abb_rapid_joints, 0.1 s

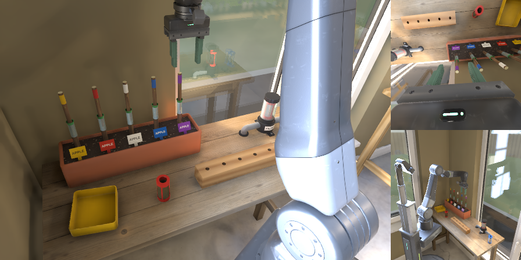R joints 12 30 69 0 80 11, 556 -176 356, 0 0 -100, 40 92 0, 60. Torso joints 490. Base. Camera 64 338 684, 51 -59 -63, -73 -68 4
MoveAbsJ [12.4,30.0,69.3,0.0,80.4,11.2], vmax, fine, tool0;
g_MoveTo 60.3;
Set_torso [490.4];
Set_base [0.0,0.0,0.0];

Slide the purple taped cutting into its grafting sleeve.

MoveAbsJ [11.5,24.8,73.7,0.1,81.6,12.1], vmax, fine, tool0;
Set_base [-0.2,0.0,0.0];
